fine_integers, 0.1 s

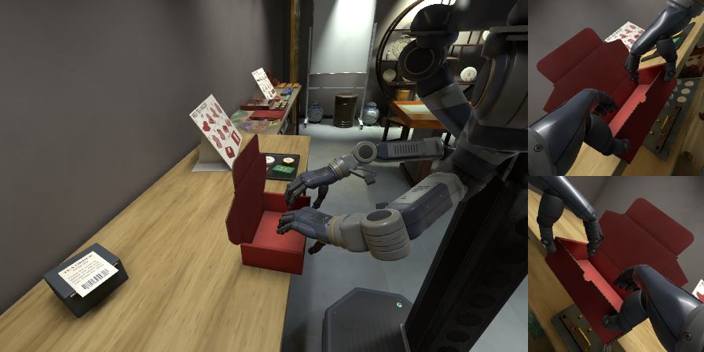R 369 -11 873, 38 19 -91, 81 41 42, 64, tips 15 7 124, 21 86 126, 4 87 126, -13 87 121, -28 89 109. L 361 131 881, 33 -22 -92, -76 51 -40, 64, tips 15 -8 124, 21 -86 126, 4 -86 126, -13 -86 122, -27 -89 109. Base. Camera 334 584 1317, 21 -84 -49, -97 -22 -4
36916,-1085,87309,15016,24369,5430,6433,1483,679,12436,2126,8570,12570,378,8655,12557,-1251,8681,12148,-2781,8920,10911,36079,13052,88080,-13669,25563,-5263,6352,1513,-752,12437,2062,-8597,12578,406,-8610,12551,-1281,-8642,12171,-2718,-8887,10931,0,0,0

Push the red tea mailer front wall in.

36925,-1083,87281,14988,24377,5438,6416,1483,779,12436,2129,8586,12570,378,8658,12554,-1255,8636,12148,-2788,8922,10911,36891,12219,87273,-14369,24790,-5391,6370,1513,-732,12435,2059,-8613,12578,408,-8626,12554,-1279,-8657,12172,-2719,-8885,10940,-3,2,0
